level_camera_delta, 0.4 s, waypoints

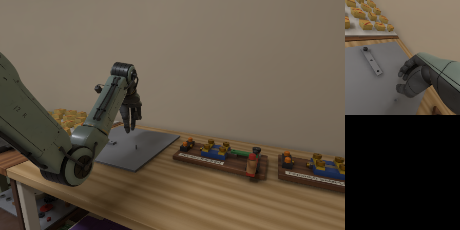R -186 268 847, 0 100 -3, 2 3 100, 22, tips 20 36 148, 31 77 150, 8 76 150, -13 49 80. Base. Camera 362, 0 24 97, 100 0 0

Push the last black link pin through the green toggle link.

R345501553503493501500t500500500i500500500m500500500r500500500 B500500500
